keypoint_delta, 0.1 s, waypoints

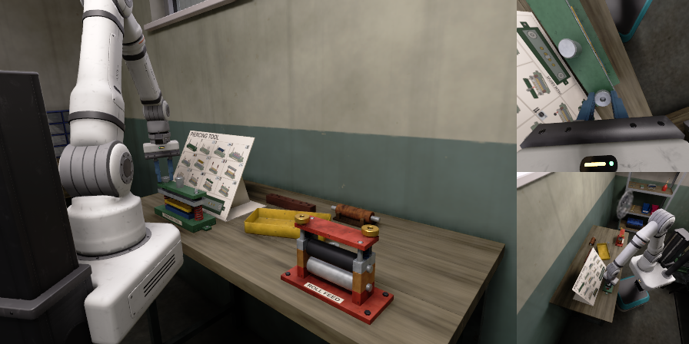R -331 275 1051, 0 100 0, -94 0 -35, 28. Base. Camera 402, -1 25 97, 100 5 0

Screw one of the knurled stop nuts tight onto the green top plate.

R501500501473500485524499510 B500500500
